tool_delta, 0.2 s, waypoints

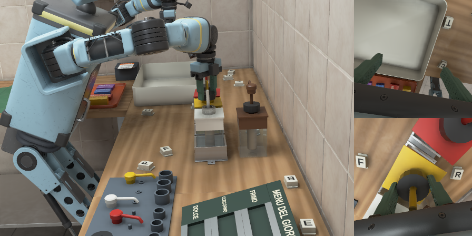R 75 508 1669, 0 100 0, 71 0 70, 54. L -49 393 2198, 0 100 0, -4 0 -100, 110. Base. Camera 684, -2 33 94, 100 6 0

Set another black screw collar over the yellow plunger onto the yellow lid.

R500501501500500552495 L500500500 B500500500
